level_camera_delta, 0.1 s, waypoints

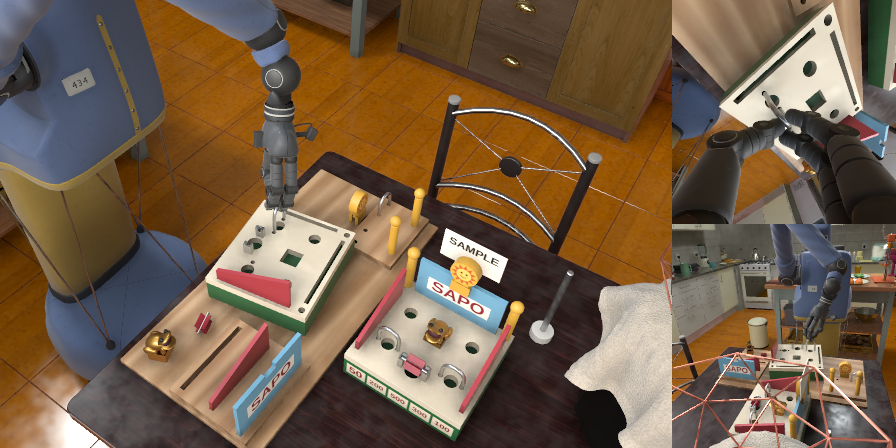R -93 980 956, -5 93 -37, 39 -33 -86, 0, tips 0 -10 176, 15 10 178, -15 4 175. Base. Camera 1139, 3 74 67, 100 -3 0

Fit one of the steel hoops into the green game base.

R500500500500500500500t500509496i500488495m500499499 B499501500
